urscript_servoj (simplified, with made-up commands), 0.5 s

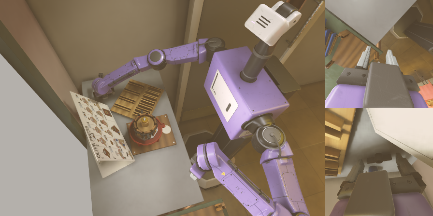R joints 78 20 72 27 -75 -86 -56, 670 -398 28, 4 -40 -91, 100 9 0, 94. L joints 78 81 119 140 -32 -128 45, 331 262 260, 0 0 -100, -87 -49 0, 47. Torso joints 796. Base. Camera 541 406 1085, -16 -49 -86, -96 28 2
right: servoj([1.3671, 0.3531, 1.2505, 0.4775, -1.3100, -1.4955, -0.9760])
right: rq_move(0)
left: servoj([1.3607, 1.4155, 2.0785, 2.4442, -0.5614, -2.2356, 0.7855])
left: rq_move(128)
set_torso([0.796])
set_base([0.000, 0.000, 0.0000])

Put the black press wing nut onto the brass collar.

right: servoj([1.3557, 0.3385, 1.2475, 0.4505, -1.3104, -1.4827, -0.9893])
right: rq_move(109)
left: servoj([1.3604, 1.4157, 2.0785, 2.4439, -0.5617, -2.2350, 0.7846])
set_base([0.000, 0.000, -0.0002])
